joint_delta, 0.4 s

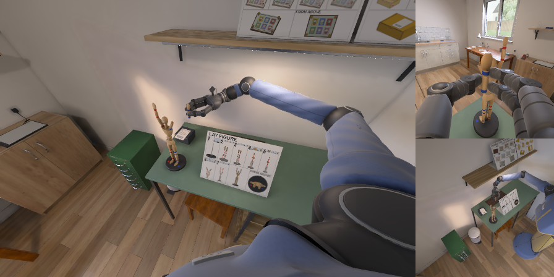R joints 62 61 -61 101 -42 53 145, 736 -188 380, -12 98 -17, 99 12 -1, 8, tips 0 -15 176, 15 15 178, -15 16 179. Torso joints 860. Base. Head -22 44. Camera 133 -40 780, 67 -27 -69, -38 -93 0

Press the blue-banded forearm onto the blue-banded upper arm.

R525452502539504469547492t500512495i500492497m500489496 B500500500
